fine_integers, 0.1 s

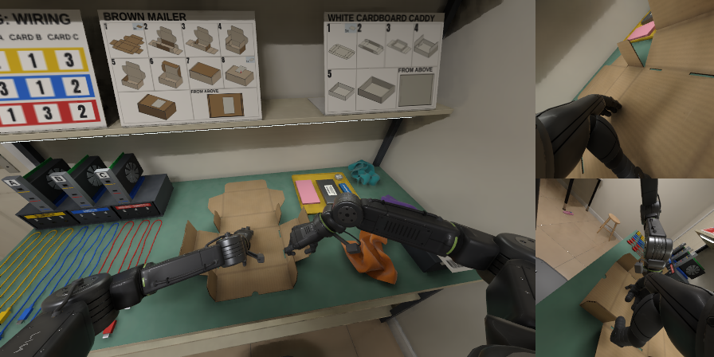R 376 -143 120, 1 2 -100, 2 100 2, 15, tips 14 20 91, 14 59 92, 5 36 62, -8 34 55, -18 34 49. L 478 11 8, 3 0 -100, -97 26 -3, 81, tips 13 19 98, 17 -98 100, 3 -99 100, -11 -99 97, -24 -96 80. Base. Head -8 40. Camera 134 -13 630, 75 -11 -65, -14 -99 0
37566,-14258,12041,374,31341,374,1527,1367,1997,9070,1417,5919,9174,514,3649,6206,-850,3358,5548,-1848,3352,4940,47787,1093,765,-19031,24754,-302,8060,1273,1922,9807,1742,-9764,9951,330,-9901,10021,-1059,-9872,9706,-2400,-9581,7985,0,0,0,-1447,7035

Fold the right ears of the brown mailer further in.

35332,-12979,9984,-72,31416,49,1538,1374,2003,9070,1466,5898,9170,514,3728,6185,-853,3350,5548,-1834,3353,4947,47765,1145,-142,-19095,24665,-403,8060,1840,735,10206,1790,-9754,9868,354,-8959,10293,-1062,-9861,9712,-2418,-9641,7926,17,-2,-1,-1447,7035
